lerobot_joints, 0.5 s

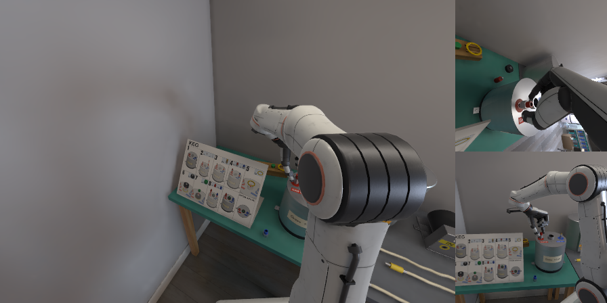R joints -1 13 101 -72 92 50, 542 -150 258, -36 -16 -92, 36 -93 2, 21, tips 21 38 176, 22 97 178, 9 63 94, -14 57 84, -31 57 76. Torso joints 467. Base. Camera 28 153 787, 79 -3 -61, -4 -100 0
{"j1.pos": -0.9, "j2.pos": 12.5, "j3.pos": 101.2, "j4.pos": -72.2, "j5.pos": 92.3, "j6.pos": 49.7, "grip.pos": 15, "thumb_x.pos": 20.9, "thumb_y.pos": 38.0, "thumb_z.pos": 176.2, "index_x.pos": 21.7, "index_y.pos": 97.2, "index_z.pos": 177.9, "middle_x.pos": 9.3, "middle_y.pos": 62.7, "middle_z.pos": 94.0, "ring_x.pos": -13.7, "ring_y.pos": 57.1, "ring_z.pos": 84.3, "little_x.pos": -31.3, "little_y.pos": 57.5, "little_z.pos": 76.0, "t1.pos": 467.0, "forward.pos": 0.0, "left.pos": 0.0, "turn_left.pos": 0.0}

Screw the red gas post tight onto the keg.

{"j1.pos": -0.3, "j2.pos": 9.1, "j3.pos": 104.4, "j4.pos": -69.1, "j5.pos": 87.7, "j6.pos": 53.8, "grip.pos": 17, "thumb_x.pos": 20.8, "thumb_y.pos": 35.3, "thumb_z.pos": 176.2, "index_x.pos": 21.5, "index_y.pos": 98.2, "index_z.pos": 177.9, "middle_x.pos": 8.9, "middle_y.pos": 61.2, "middle_z.pos": 104.1, "ring_x.pos": -13.9, "ring_y.pos": 57.6, "ring_z.pos": 90.5, "little_x.pos": -29.9, "little_y.pos": 55.3, "little_z.pos": 83.9, "t1.pos": 467.1, "forward.pos": 0.0, "left.pos": -0.1, "turn_left.pos": 0.0}
